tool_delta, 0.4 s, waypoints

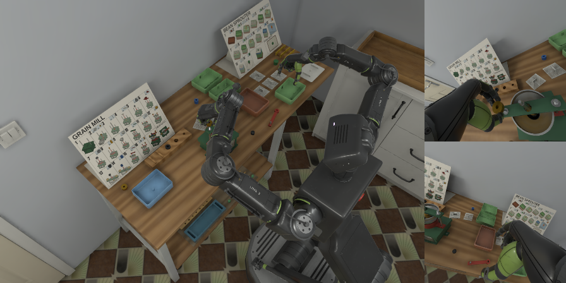R 318 968 1045, -20 97 -17, -62 1 79, 53, tips 15 0 125, 15 92 125, 7 44 74, -10 40 66, -21 39 60. L -27 1052 858, 0 100 0, 92 0 -38, 19, tips 15 -29 124, 24 -64 125, 6 -62 125, -10 -43 55, -22 -42 51. Base. Camera 1287, -1 81 59, 100 1 0

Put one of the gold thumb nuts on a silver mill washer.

R501500500500500501501t500499500i500500500m500500501r500500500l500500500 L502501502500500500486t502481494i499509497m500508496r500501500l500500500 B500500500
